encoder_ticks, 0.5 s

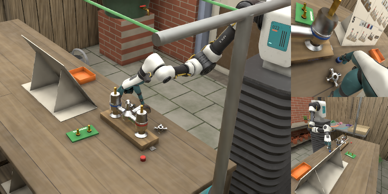R joints 8 30 97 0 -81 54, 455 -469 41, 0 0 -100, 62 -78 0, 96, tips 14 -11 123, 23 106 124, 6 101 125, -10 40 66, -22 39 59. Torso joints 400. Base. Camera 1471 617 949, -62 -60 -51, -71 71 2
2142,2384,3150,2050,1121,2660,96,14,-11,123,23,106,124,6,101,125,-10,40,66,-22,39,59,400,0,0,2048

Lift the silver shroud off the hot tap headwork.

2152,2380,3198,2060,1079,2626,77,15,3,124,24,92,126,6,93,125,-10,40,66,-21,39,59,400,0,0,2048
